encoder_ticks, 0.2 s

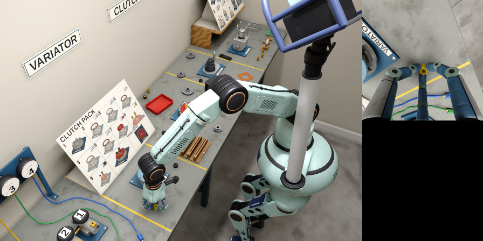R joints -54 51 75 -9 50 -56, 336 498 25, 0 0 -100, -43 90 0, 15, tips 0 -13 147, 14 9 146, -14 8 147. Torso joints 268. Base. Camera -38 999 1111, 33 -63 -71, -88 -47 0
1434,2626,2901,1947,2613,1407,15,0,-13,147,14,9,146,-14,8,147,268,0,0,2048

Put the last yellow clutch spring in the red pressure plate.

1434,2626,2902,1948,2613,1407,0,0,-8,147,10,6,146,-10,6,147,268,0,0,2048
